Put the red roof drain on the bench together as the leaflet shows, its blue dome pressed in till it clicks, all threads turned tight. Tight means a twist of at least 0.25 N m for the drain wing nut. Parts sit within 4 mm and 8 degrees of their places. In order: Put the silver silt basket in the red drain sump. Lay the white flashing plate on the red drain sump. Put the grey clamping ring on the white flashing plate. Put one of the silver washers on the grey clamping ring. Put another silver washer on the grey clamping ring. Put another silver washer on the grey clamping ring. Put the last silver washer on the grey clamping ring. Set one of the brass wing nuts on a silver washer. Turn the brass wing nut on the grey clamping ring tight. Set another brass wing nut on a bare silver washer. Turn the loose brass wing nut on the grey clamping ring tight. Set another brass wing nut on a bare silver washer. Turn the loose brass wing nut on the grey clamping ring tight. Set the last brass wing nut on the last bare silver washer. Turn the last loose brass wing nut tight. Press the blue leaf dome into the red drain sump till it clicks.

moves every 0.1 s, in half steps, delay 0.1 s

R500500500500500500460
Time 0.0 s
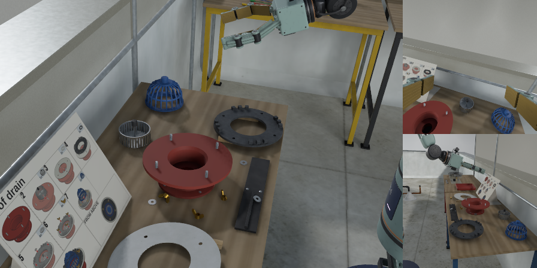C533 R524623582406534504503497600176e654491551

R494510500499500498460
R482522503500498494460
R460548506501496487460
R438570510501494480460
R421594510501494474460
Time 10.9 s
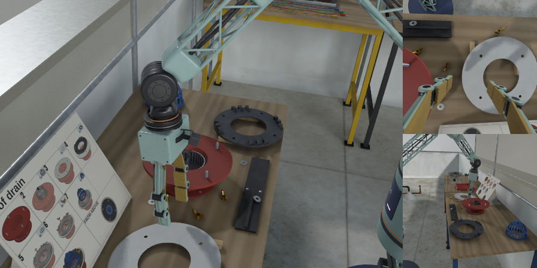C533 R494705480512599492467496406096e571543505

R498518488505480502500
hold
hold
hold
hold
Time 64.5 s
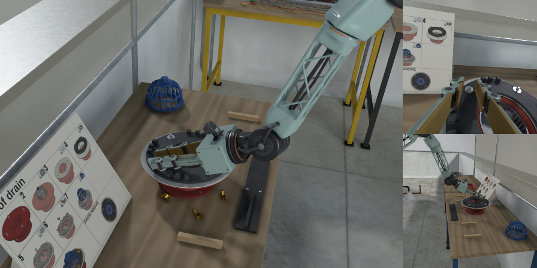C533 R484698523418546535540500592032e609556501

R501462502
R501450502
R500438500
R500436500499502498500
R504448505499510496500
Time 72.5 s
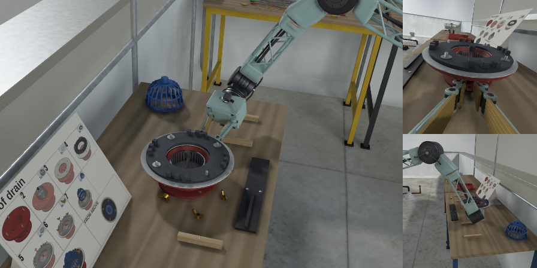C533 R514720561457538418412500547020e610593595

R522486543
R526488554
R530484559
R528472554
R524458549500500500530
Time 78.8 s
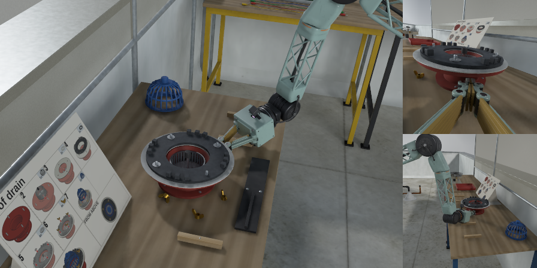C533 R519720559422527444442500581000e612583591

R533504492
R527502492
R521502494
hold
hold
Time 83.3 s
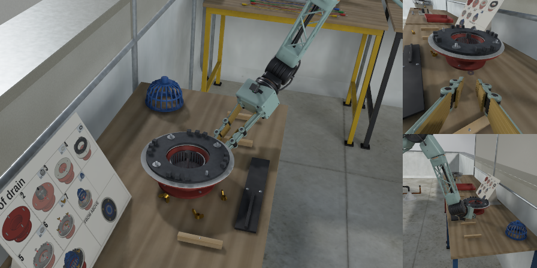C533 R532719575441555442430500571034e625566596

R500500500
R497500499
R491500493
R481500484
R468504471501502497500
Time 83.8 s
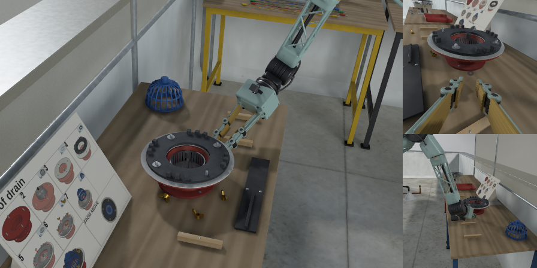C533 R531719574440556442430500572034e625566595

R458506460
R452506452
R454508455
R463508464
R476512475
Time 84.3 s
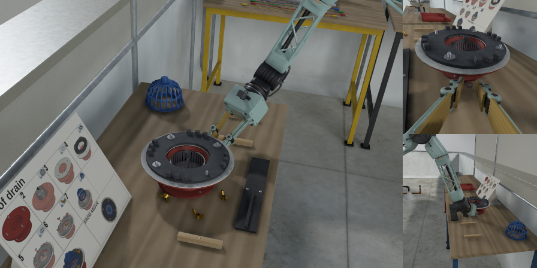C533 R520720564441557443430500572034e618567587

R488510485
R493508494
hold
R500508500500500500490
R499508498500500500490
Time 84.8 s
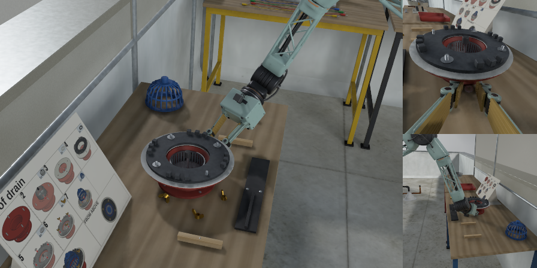C533 R517721562440556443431500572034e616569585

R499508498500500500490
R498506501500500500496
hold
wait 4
R501502502
R507498506
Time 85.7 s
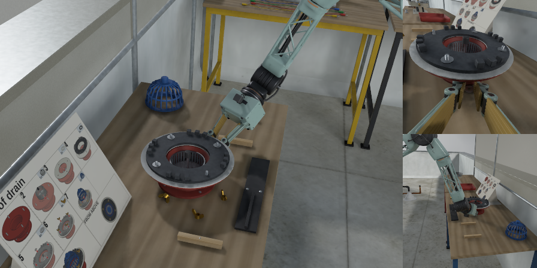C533 R517722562440556443431500572022e616570585

R514494516
R530488529
R543484542
R550474550
R550462550500502500500
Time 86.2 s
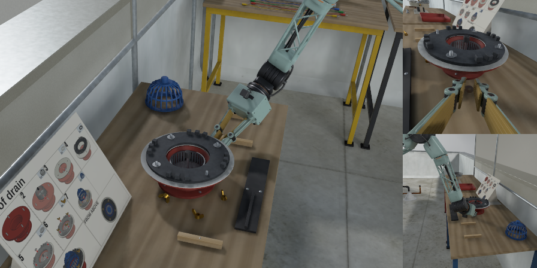C533 R524719568440556443431500573022e620567588

R538438535499506498500
R525416516499512498500
R509404484501514497500
R500402453502516499500
R491420418500518500500
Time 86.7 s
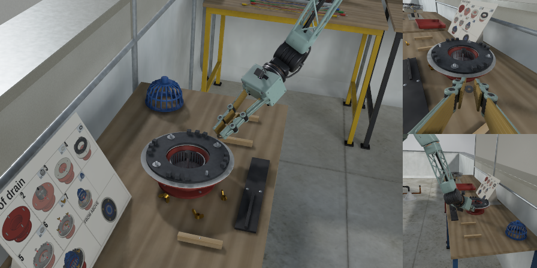C533 R531700572435556449438500579022e632551588

R489446395499518498500
R487472379499518498500
R487484373500518500500
R487494373499520503500
R488500374498520501500
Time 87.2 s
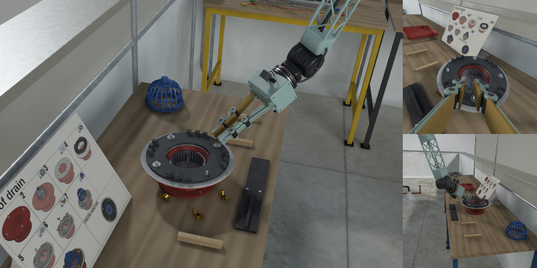C533 R528690544427557461453500588022e634534563

R488506387500518500500
R490510404500514500500
R495512434500510500500
R497512463500506500500
R499506485
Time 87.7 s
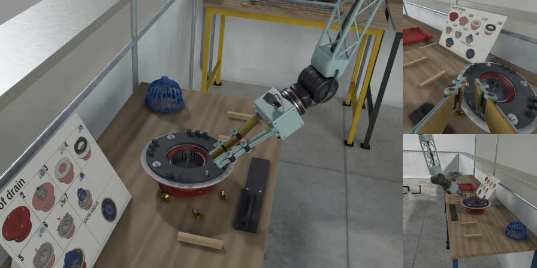C533 R526692520423557472465500594022e629532538

hold
hold
hold
R490502497
R478502493498500501500
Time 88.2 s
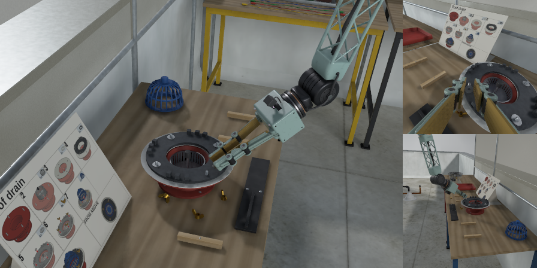C533 R526692519422557472466500594022e628533537

R468504488
R467506487
R478508491
R488510496
R498512501
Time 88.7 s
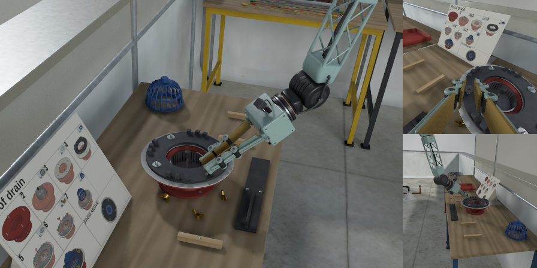C533 R519694516423556471466500594022e625535535

R500516500
R500516500
R500510500500500500510
R502506499
hold
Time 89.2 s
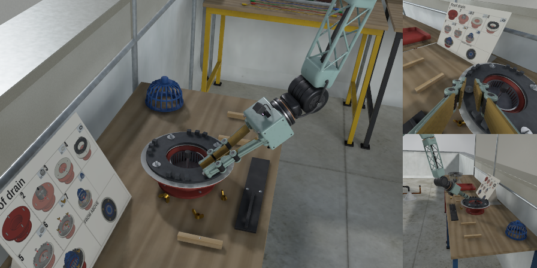C533 R519697516422556471466500594022e623538535

hold
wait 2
R500492500
R500482500
R500468500
R500458500
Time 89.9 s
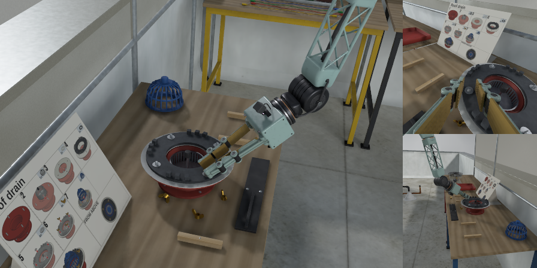C533 R519696516422556471466500594032e624537535

R500458500
R500468500
R498484501
hold
hold
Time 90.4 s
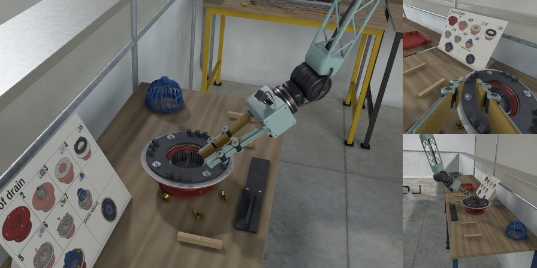C533 R519687516422556471466500594032e630531534

hold
B501500500
B507500500
B519500500
B533500500
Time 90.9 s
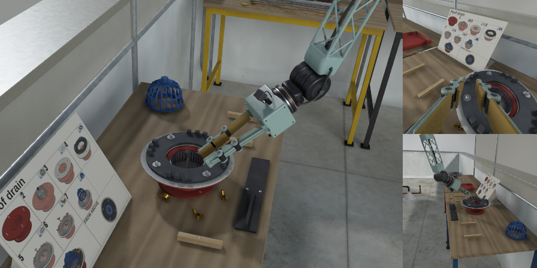C533 R518687517422556471466500594032e629531534

R498502501 B546500500
B554500501
B560500501
B560500501
B558501500
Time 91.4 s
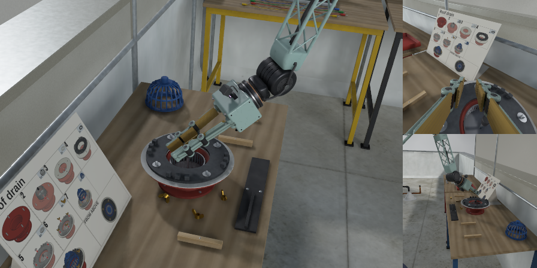C533 R493687522422556471466500594032e607531540

B552501500
B543500500
B531499500
B517500500
hold
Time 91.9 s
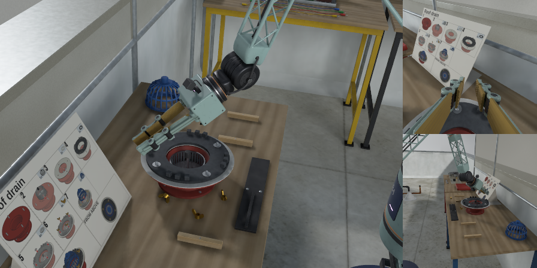C533 R471687528423556471465501594032e583531546

hold
hold
hold
hold
hold
R505502492504492500518
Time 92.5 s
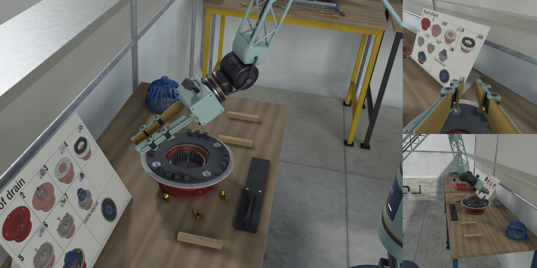C533 R471687528422556471465500594032e581531546

R514506480509484501500
R526510465514470503500
R535514449521458505500
R544518439525448506500
R549520431528442507500
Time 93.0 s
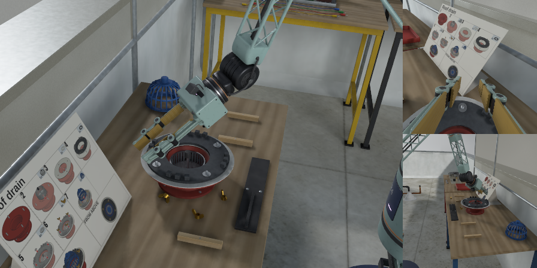C533 R475689521427558463449490585050e581531546

R550522433530438506500
R549520431530438506500
R549520431529438504500
R551520430529438504500
R551522430529438504500
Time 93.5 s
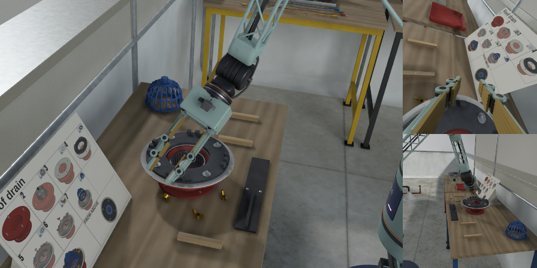C533 R488694504447566447416467544050e581531543

R549522431530440506500
R549520431532440505500
R551520430532440505500
R549520431531440503500
R549522431531440503500
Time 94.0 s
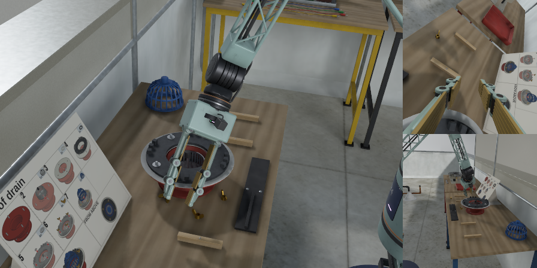C533 R500699486471579446411458486050e582529531

R548520433532440505500
R550518433530440506500
R550518433530442506500
R550520433532442505500
R549520431532442505500
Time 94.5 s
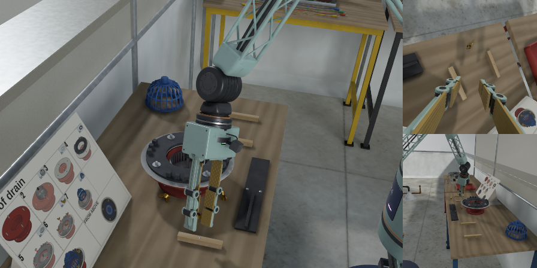C533 R513705469492591459435464433050e584529513

R548520433532442505500
R550522433532440505500
R548520433531440508500
R546520439528446507500
R542516446525452506500
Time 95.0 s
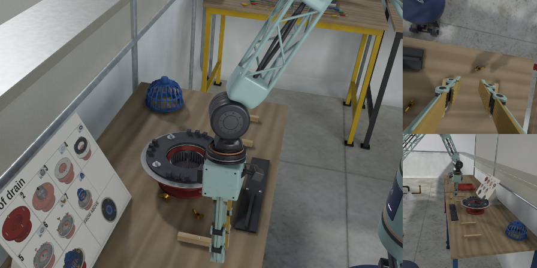C533 R525710451501599484481485403050e588530489

R530512459520464503500
R518508472514476503500
R509504488
hold
hold
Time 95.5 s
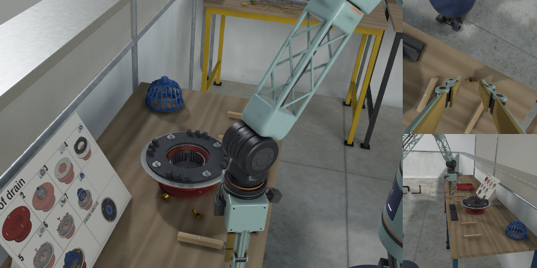C533 R532713442500600501510501400050e593532475

R500500500
hold
hold
R501510497500498500500
R501520497
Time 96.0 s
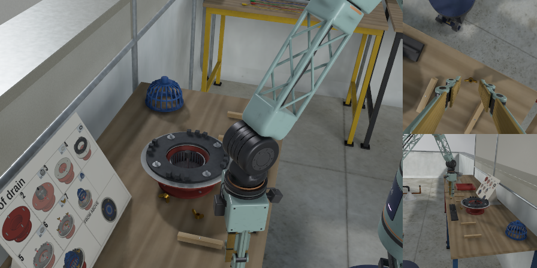C533 R532713442500600500509500400050e593532475

R501530497499498498500
R501532497
R500528500
R500518500
R500506500
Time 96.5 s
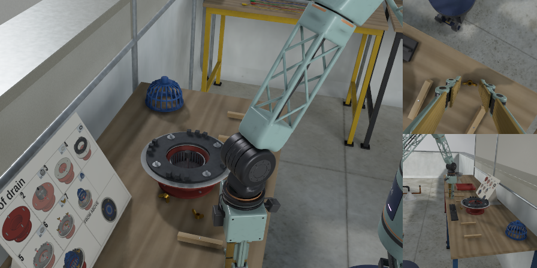C533 R533720441501600500511500401050e589536473

hold
hold
R501498502500500500481
hold
R500500500
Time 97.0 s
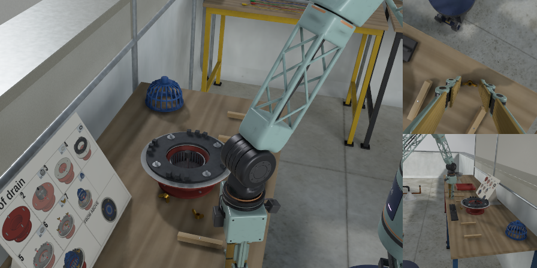C533 R533720442501600500511500401050e589537473

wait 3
R500500500500500500491
hold
hold
R498492507
R494482519500502500500
R489466545500508500500
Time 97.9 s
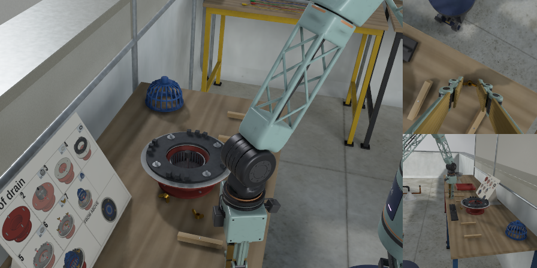C533 R533720442501600500511500401038e589536473

R481458571500512500500
R476452598500516500500
R472450615502518499500
R469450624502520499500
R466452623504520499500
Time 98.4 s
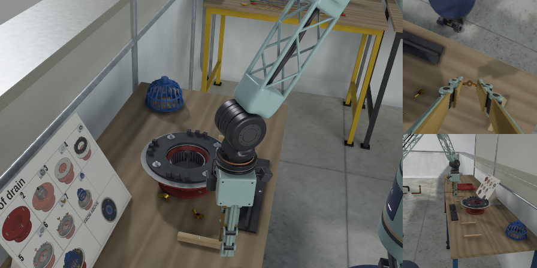C533 R528709461500600499500499400038e591528488

R468452622504520499500
R468452622504520500500
R469452624504520500500
R468456622504518500500
R470464615504518499500
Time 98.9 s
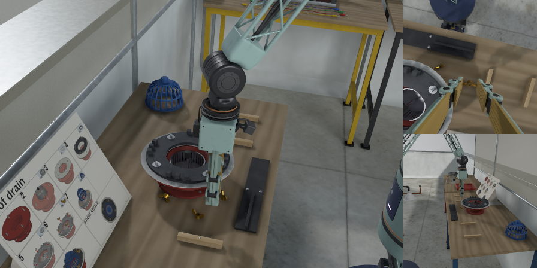C533 R520696493500600498482498402038e593521509

R472476604504516499500
R479488576504512500500
R486496550504508500500
R494502524
hold
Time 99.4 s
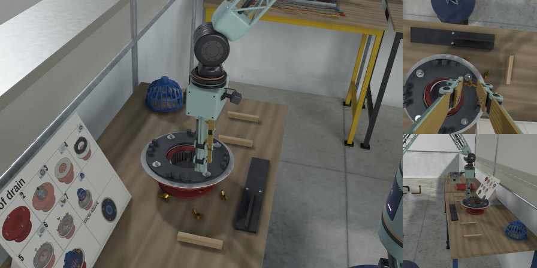C533 R514691516501600498470498405038e593519523

hold
hold
hold
hold
R509502497
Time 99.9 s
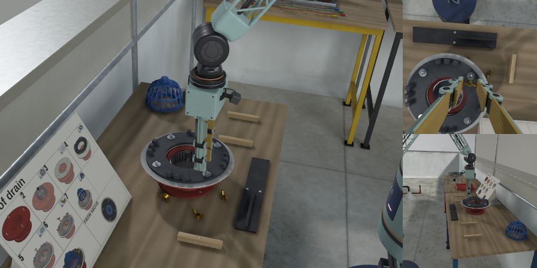C533 R513691517500600500470500405038e593520523

R516504492
R518506491
R514506493
R508510497
R504514499
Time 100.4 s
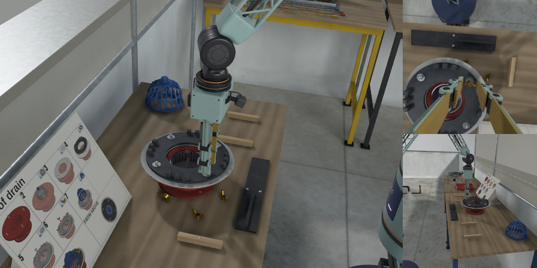C533 R517692515500600500470500405038e594519522

R500514500
R500510500
R500506500
hold
hold
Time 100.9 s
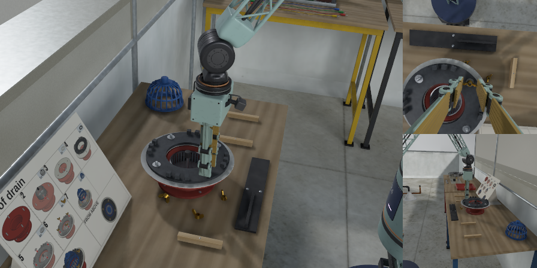C533 R517694515500600500470500405038e593520522

R500500500
hold
hold
hold
R500500500500500500511
hold
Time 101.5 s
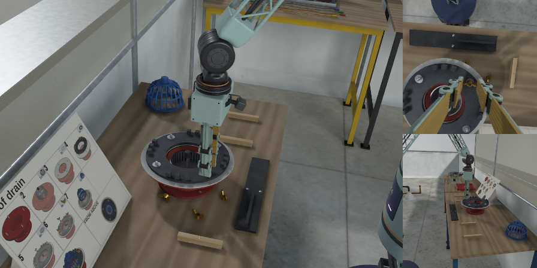C533 R517694515500600500470500405038e593520522

hold
hold
R496500500
R486502503
R477502506501500502500
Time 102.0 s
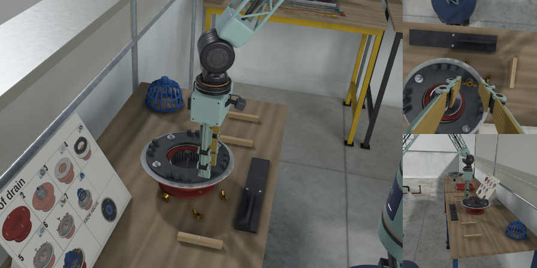C533 R517694515500600500470500405050e593520522

R468502512
R468500512501500502467
R472500510
R482500504
R490502502500502500460
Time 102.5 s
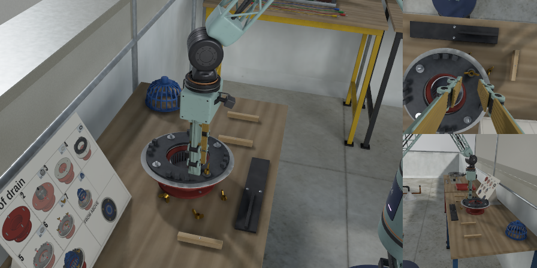C533 R510694518500600500470500405039e589523523

R498502501500500500468
hold
R502500499501500502500
R508500505
R528500524500502500500
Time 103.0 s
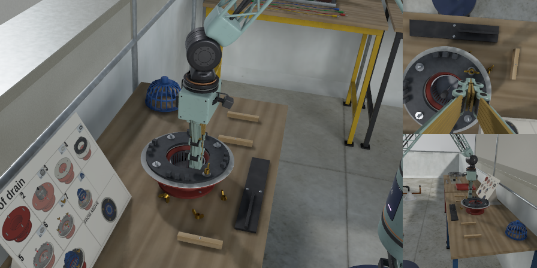C533 R509695518500600500470500405000e589523523

R548500531500504500500
R565498515500506500500
R567500486500506500500
R557500458
R532500443501504497500
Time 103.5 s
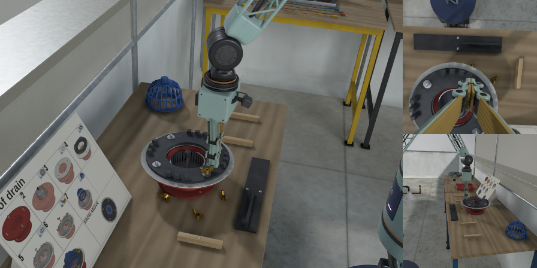C533 R522695520498600500466499406000e595518525

R498502437501506497500
R468502448
R440500469499504498500
R429500498497504499500
R434502529497506499500
